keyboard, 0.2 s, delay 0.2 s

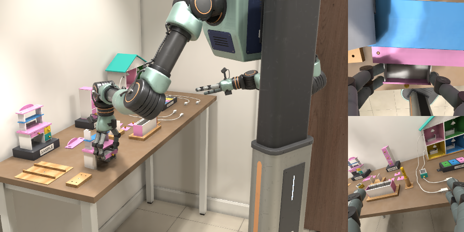R 132 506 1922, -94 26 23, 31 28 91, 126, tips 0 -75 146, 12 74 147, -12 74 147. L -249 617 1451, 0 100 0, 50 0 87, 69, tips 0 45 146, 12 -41 147, -12 -42 146. Base. Camera 682, 0 31 95, 100 1 0

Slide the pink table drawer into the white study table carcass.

L> z2 thumb 0 14 1 index 0 -11 1 middle 0 -11 1
